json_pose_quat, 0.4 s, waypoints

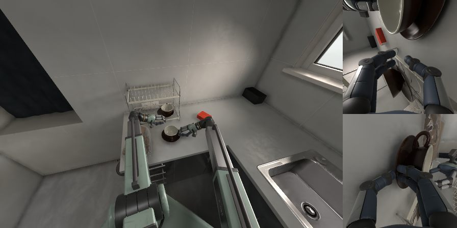R 563 278 28, -41 71 -57, -28 50 82, 0, tips 0 -14 144, 12 2 145, -12 2 145. L 573 439 76, 66 -56 -50, -24 48 -84, 18, tips 0 18 146, 12 -17 147, -12 -17 147. Camera 33 44 745, 65 38 -66, 51 -86 0
{"right": {"position": [0.563, 0.278, 0.028], "rotation": [0.123, 0.228, -0.856, -0.447], "gripper": 0.000, "thumb": [0.000, -0.014, 0.144], "index": [0.012, 0.002, 0.145], "middle": [-0.012, 0.002, 0.145]}, "left": {"position": [0.573, 0.439, 0.076], "rotation": [0.259, -0.279, 0.821, -0.426], "gripper": 0.018, "thumb": [0.000, 0.018, 0.146], "index": [0.012, -0.017, 0.147], "middle": [-0.012, -0.017, 0.147]}}

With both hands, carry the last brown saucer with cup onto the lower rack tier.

{"right": {"position": [0.581, 0.249, 0.026], "rotation": [0.123, 0.229, -0.857, -0.446], "thumb": [0.000, 0.009, 0.132], "index": [0.012, -0.015, 0.136], "middle": [-0.012, -0.016, 0.135]}, "left": {"position": [0.572, 0.439, 0.076], "rotation": [0.260, -0.278, 0.821, -0.426], "gripper": 0.017, "thumb": [0.000, 0.017, 0.145], "middle": [-0.012, -0.016, 0.147]}}
